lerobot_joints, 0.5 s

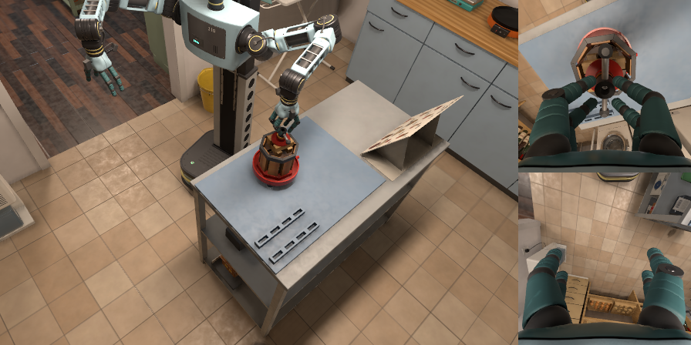R joints 115 23 -102 66 -68 97 132, 554 -133 341, 0 0 -100, 0 100 0, 112, tips 19 -66 131, 19 66 131, -19 66 131, -19 -66 131. L joints 44 128 -45 119 -64 82 145, 283 492 284, 0 0 -100, -82 57 0, 21, tips 19 18 131, 19 -19 131, -19 -19 131, -19 19 131. Torso joints 721. Base. Camera 1193 868 1285, -54 -27 -80, -54 83 9
{"right_j1.pos": 114.8, "right_j2.pos": 22.8, "right_j3.pos": -102.3, "right_j4.pos": 66.2, "right_j5.pos": -68.3, "right_j6.pos": 97.1, "right_j7.pos": 132.4, "right_grip.pos": 100, "right_thumb_x.pos": 18.6, "right_thumb_y.pos": -65.9, "right_thumb_z.pos": 131.2, "right_index_x.pos": 18.6, "right_index_y.pos": 65.7, "right_index_z.pos": 131.2, "right_middle_x.pos": -18.6, "right_middle_y.pos": 65.7, "right_middle_z.pos": 131.2, "right_ring_x.pos": -18.6, "right_ring_y.pos": -65.7, "right_ring_z.pos": 131.2, "left_j1.pos": 44.1, "left_j2.pos": 128.3, "left_j3.pos": -45.1, "left_j4.pos": 119.0, "left_j5.pos": -64.3, "left_j6.pos": 82.0, "left_j7.pos": 145.0, "left_grip.pos": 19, "left_thumb_x.pos": 18.6, "left_thumb_y.pos": 18.4, "left_thumb_z.pos": 130.9, "left_index_x.pos": 18.6, "left_index_y.pos": -18.9, "left_index_z.pos": 131.0, "left_middle_x.pos": -18.6, "left_middle_y.pos": -18.6, "left_middle_z.pos": 131.2, "left_ring_x.pos": -18.6, "left_ring_y.pos": 18.5, "left_ring_z.pos": 131.1, "t1.pos": 721.5, "forward.pos": 0.0, "left.pos": 0.0, "turn_left.pos": 0.0}

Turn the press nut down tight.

{"right_j1.pos": 114.8, "right_j2.pos": 22.8, "right_j3.pos": -102.3, "right_j4.pos": 66.2, "right_j5.pos": -68.3, "right_j6.pos": 97.1, "right_j7.pos": 132.4, "right_grip.pos": 100, "right_thumb_x.pos": 18.6, "right_thumb_y.pos": -65.8, "right_thumb_z.pos": 131.2, "right_index_x.pos": 18.6, "right_index_y.pos": 65.7, "right_index_z.pos": 131.2, "right_middle_x.pos": -18.6, "right_middle_y.pos": 65.7, "right_middle_z.pos": 131.2, "right_ring_x.pos": -18.6, "right_ring_y.pos": -65.7, "right_ring_z.pos": 131.2, "left_j1.pos": 43.6, "left_j2.pos": 127.8, "left_j3.pos": -47.4, "left_j4.pos": 119.9, "left_j5.pos": -65.7, "left_j6.pos": 79.3, "left_j7.pos": 145.0, "left_grip.pos": 19, "left_thumb_x.pos": 18.7, "left_thumb_y.pos": 18.4, "left_thumb_z.pos": 130.9, "left_index_x.pos": 18.6, "left_index_y.pos": -18.7, "left_index_z.pos": 130.8, "left_middle_x.pos": -18.6, "left_middle_y.pos": -18.4, "left_middle_z.pos": 131.1, "left_ring_x.pos": -18.6, "left_ring_y.pos": 18.8, "left_ring_z.pos": 130.8, "t1.pos": 721.5, "forward.pos": 0.1, "left.pos": 0.1, "turn_left.pos": 0.0}
